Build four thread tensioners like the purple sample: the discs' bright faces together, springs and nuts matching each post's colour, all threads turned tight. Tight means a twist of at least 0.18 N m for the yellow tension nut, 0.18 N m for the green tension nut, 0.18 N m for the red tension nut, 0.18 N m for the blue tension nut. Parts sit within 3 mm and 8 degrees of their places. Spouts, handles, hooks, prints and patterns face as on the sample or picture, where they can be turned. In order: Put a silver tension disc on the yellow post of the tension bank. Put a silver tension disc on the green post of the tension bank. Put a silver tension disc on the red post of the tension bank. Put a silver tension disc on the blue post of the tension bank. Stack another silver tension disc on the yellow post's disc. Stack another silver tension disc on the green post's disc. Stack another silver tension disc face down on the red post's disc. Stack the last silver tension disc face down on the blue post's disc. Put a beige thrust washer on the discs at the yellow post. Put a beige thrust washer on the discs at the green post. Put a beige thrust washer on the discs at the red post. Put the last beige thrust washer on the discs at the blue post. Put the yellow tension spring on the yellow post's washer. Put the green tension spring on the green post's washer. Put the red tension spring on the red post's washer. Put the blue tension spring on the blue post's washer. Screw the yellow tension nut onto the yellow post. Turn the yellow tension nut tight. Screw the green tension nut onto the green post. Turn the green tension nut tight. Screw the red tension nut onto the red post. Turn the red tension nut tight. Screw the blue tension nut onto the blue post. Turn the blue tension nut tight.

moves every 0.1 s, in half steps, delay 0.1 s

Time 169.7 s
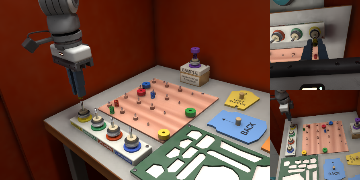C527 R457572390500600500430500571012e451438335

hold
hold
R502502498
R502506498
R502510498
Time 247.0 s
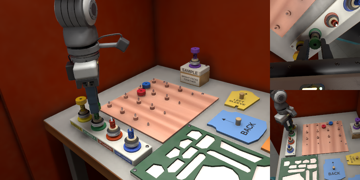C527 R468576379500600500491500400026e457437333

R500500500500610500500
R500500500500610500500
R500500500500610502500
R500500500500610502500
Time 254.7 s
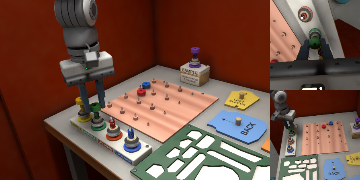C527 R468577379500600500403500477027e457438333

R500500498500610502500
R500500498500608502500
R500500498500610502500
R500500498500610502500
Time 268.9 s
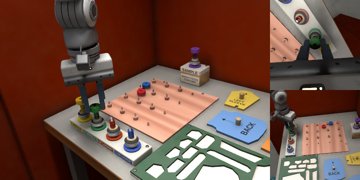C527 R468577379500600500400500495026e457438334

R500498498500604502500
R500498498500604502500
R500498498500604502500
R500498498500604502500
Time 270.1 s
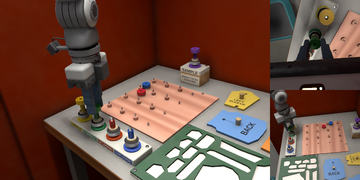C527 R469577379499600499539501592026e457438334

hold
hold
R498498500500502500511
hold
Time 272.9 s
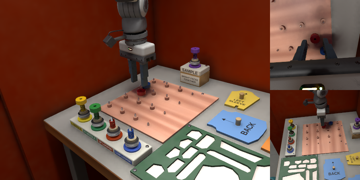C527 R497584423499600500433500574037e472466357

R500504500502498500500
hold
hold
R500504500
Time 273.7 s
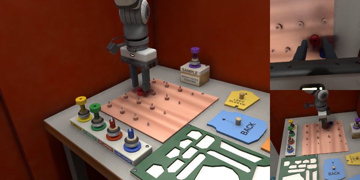C527 R497588423499600500431499573037e473468358

R500516500
hold
hold
R500500500500500500482
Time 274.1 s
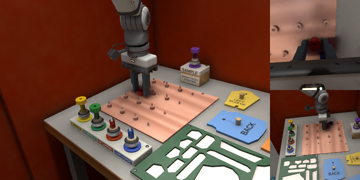C527 R497591423499600500431499573037e473469359

hold
hold
hold
hold
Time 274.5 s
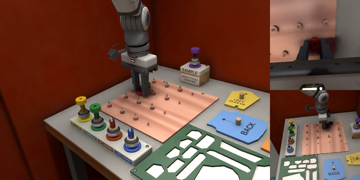C527 R497591423499600500431499573026e473470359

hold
R500496500
R500488500500500500490
R500478498500498500500
R499458494500494500500
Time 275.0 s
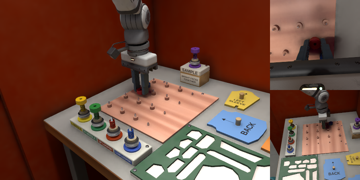C527 R497589423499600500431499572026e473468358

R496440489500488500500
R489436468498478500500
R481444443498468498500
R478460425500464500500
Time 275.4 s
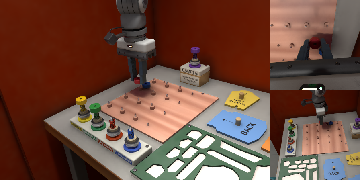C527 R495576416500600500420500560026e470457350

R474474418500464500500
R474484416498466500500
R471490414498466500500
R473492414500464500500
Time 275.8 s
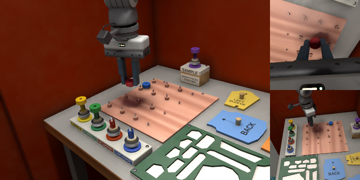C527 R489572398499600500407499537026e467445339

R473492414500464500500
R473490414498464500500
R473492414498464500500
R474496420500468500500
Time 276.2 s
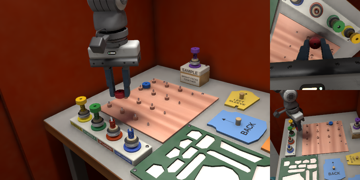C527 R483570379499600500400499509026e463436329

R477502429500472500500
R484510454498480500500
R493514477498488500500
R498510492
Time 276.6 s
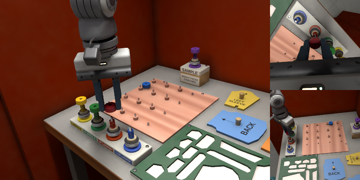C527 R479572368499600500400499493026e462433324

hold
hold
hold
hold
R500504500
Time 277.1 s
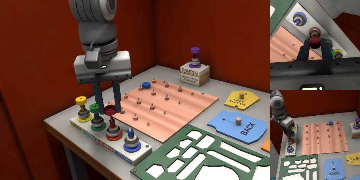C527 R479573368499600499400499493026e462433325

R500508500
R500510500
R500510500
R500510500
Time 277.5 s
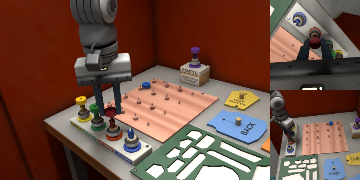C527 R479574368499600499400499493026e463434326

R500510500
hold
hold
hold
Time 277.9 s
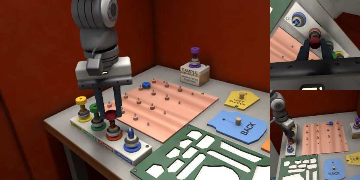C527 R479576368499600500400499493026e463435327

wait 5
R500500500500542500500
R500500500500584500500
R500500500500598498500
R500500500500598498500
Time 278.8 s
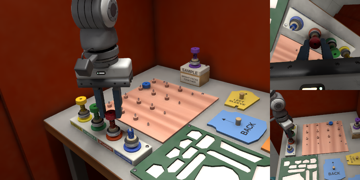C527 R479576368499600500406499533026e463435327

R500500500500598500500
R500500500500598500500
R500500500500598500500
R500500500500598500500
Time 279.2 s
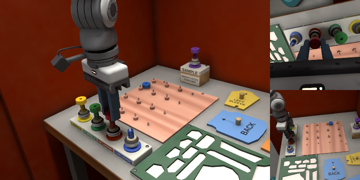C527 R479576368500600500453500588026e463435327

R500500500500600500500
R500500500500600500500
R500500500500598500500
R500500500500598500500
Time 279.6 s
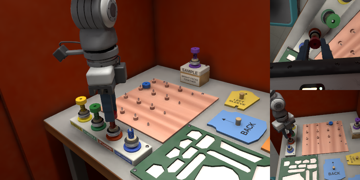C527 R479576368500600500525500597026e463435327

R500500500500600500500
R500502500500600500500
R500500500500598500500
R500500500500598500500
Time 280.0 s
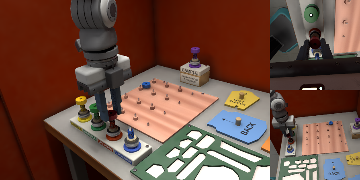C527 R479576368500600499585500553026e463435327

R500500500500598500500
R500502500500592500510
R500500500500558500500
hold
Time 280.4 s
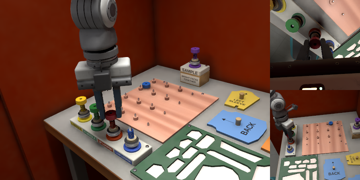C527 R479576368500600499599500488030e463435327

R500500500500504500500
hold
hold
R500500498500452500500
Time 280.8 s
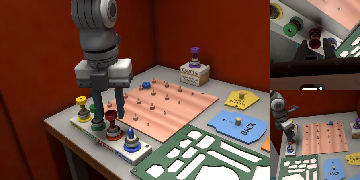C527 R479576368500600499599500484036e463435327

R500500498500406500500
R500500500500392500500
R500500502500392500500
R500500500500390500500
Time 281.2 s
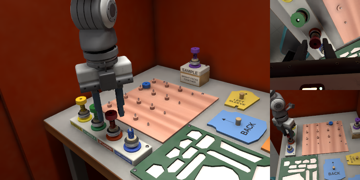C527 R479576368500600499588500547036e463435327

R500500500500390500500
R500500500500390500500
R500500500500390500500
R500498500500390500500
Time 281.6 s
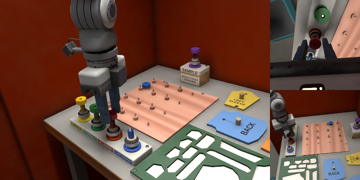C527 R479576368500600500524500597036e463435327

R500498500500392500500
R500500500500392500500
R500500500500390500500
R500500500500390500500
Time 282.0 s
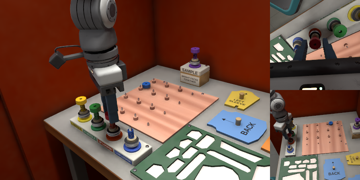C527 R479576368500600500445500584036e463435327

R500500500500390500500
R500500500500390500500
R500500500500390500500
R500500500500390500500
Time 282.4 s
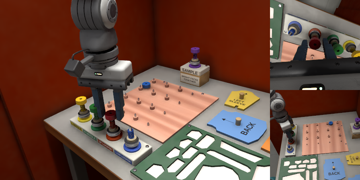C527 R479576368499600500401499516036e463435327

R500500500500392498500
R500500500500392498500
R500500500500390500500
R500500500500390500500
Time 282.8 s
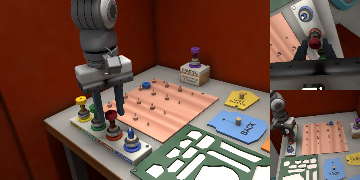C527 R479576368500600500421499438036e463435328

R500498500500390500500
R500498498500390500500
R500500498500390500500
R500500500500390500500
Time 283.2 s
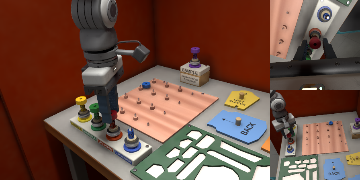C527 R479576368499600499493499400036e463435327

R500500500500392500500
R500500500500392500500
R500500500500398500500
R500500500500436500500
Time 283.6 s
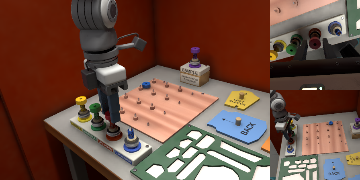C527 R479576368500600499568500427036e463435328

R500500500500478500500
hold
R500498500500500500481
hold
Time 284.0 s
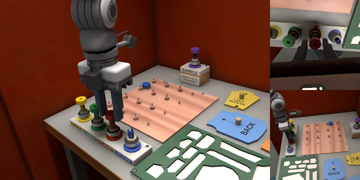C527 R479576368500600499581500441036e463435328

hold
hold
hold
hold
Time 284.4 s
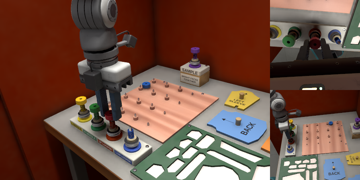C527 R479576368500600499581500441026e463435328

R500500500500508500500
R500500500500546500500
R500500500500588500500
R500500500500606500500
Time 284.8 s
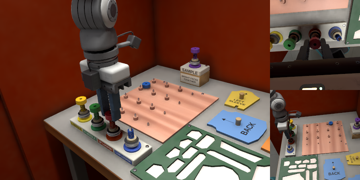C527 R479576368499600499556500417026e463435328

R500500500500608500500
R500500500500610500500
R500500500500610500500
R500500500500610500500
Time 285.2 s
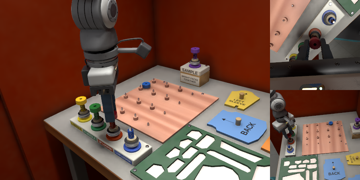C527 R479576368499600499477499403026e463435327

R500500500500610500500
R500500500500610500500
R500500500500610500500
R500500500500610500500
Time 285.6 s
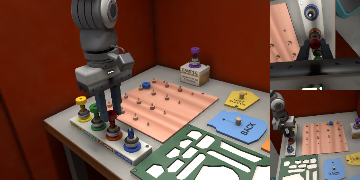C527 R479576368499600500413499451026e463435327

R500500500500608500500
R500500500500608500500
R500500500500610500500
R500500500500610500500
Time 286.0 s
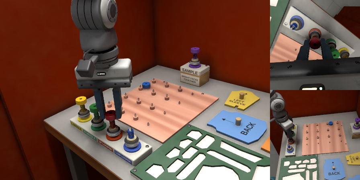C527 R479576368500600500405500531026e463435327

R500500500500610500500
R500500500500610500500
R500500500500610500500
R500500500500610500500
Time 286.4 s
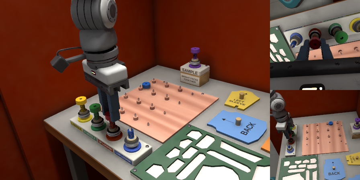C527 R479576368500600500459500591026e463435328

R500500500500610500500
R500500500500610500500
R500500500500610500500
R500500500500610500500
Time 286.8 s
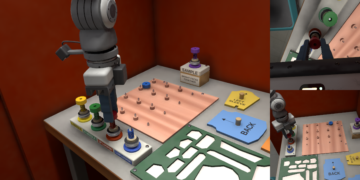C527 R479576368500600499540501592026e463435328

R500500500500610500500
R500500500500610500500
R500500500500610500500
R500500500500610500500
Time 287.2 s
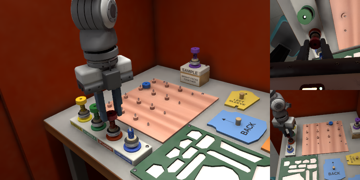C527 R479576368500600499595501532026e463435328

R500500500500602500510
R500500500500562500500
R500500500500522500500
hold
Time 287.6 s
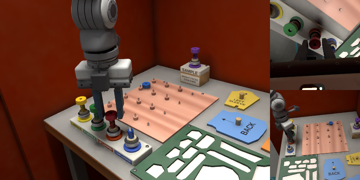C527 R479576368500600499599500484036e463435328

hold
hold
R500500500500454500500
R500500500500408500500
R500500500500392500500
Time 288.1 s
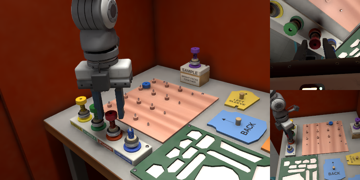C527 R479576368500600499600500508036e463436328

R500500500500390500500
R500500500500390500500
R500500500500390500500
R500500498500390500500
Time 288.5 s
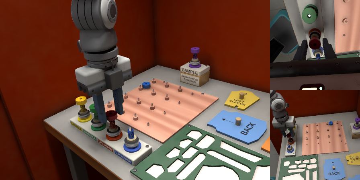C527 R479576368500600499562501579036e463436328

R500500500500390500500
R500498500500390500500
R500498500500390500500
R500500500500392500500
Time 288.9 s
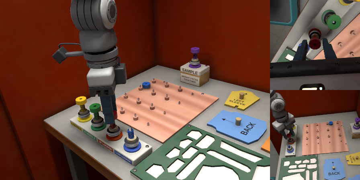C527 R479576368500600500483500599036e463435328

R500500500500392500500
R500500500500390500500
R500500500500390500500
R500500500500390500500
